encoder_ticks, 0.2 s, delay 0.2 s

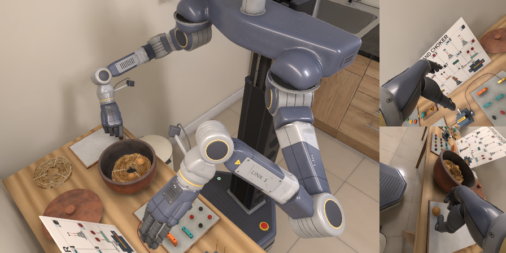R joints 86 56 -94 92 90 -74 -71, 392 -291 837, 0 0 -100, 29 96 0, 22, tips 16 21 107, 17 72 108, 6 43 74, -10 41 66, -21 39 60. L joints 55 70 -56 110 54 -99 35, 492 251 1075, 0 0 -100, -100 0 0, 96, tips 15 12 123, 21 -106 124, 4 -106 125, -13 -107 122, -28 -104 102. Torso joints 592. Base. Camera 635 554 1713, -40 -58 -71, -81 58 -1
3029,2680,982,3096,3072,1204,1237,22,16,21,107,17,72,108,6,43,74,-10,41,66,-21,39,60,2677,2842,1406,3303,2662,927,2445,96,15,12,123,21,-106,124,4,-106,125,-13,-107,122,-28,-104,102,592,0,0,2048

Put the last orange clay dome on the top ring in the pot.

3031,2645,959,3056,3048,1227,1198,23,16,20,107,17,74,108,6,43,74,-10,41,66,-21,39,60,2677,2842,1406,3303,2662,927,2445,96,15,12,123,21,-106,124,4,-106,125,-13,-107,122,-28,-104,102,592,0,0,2048
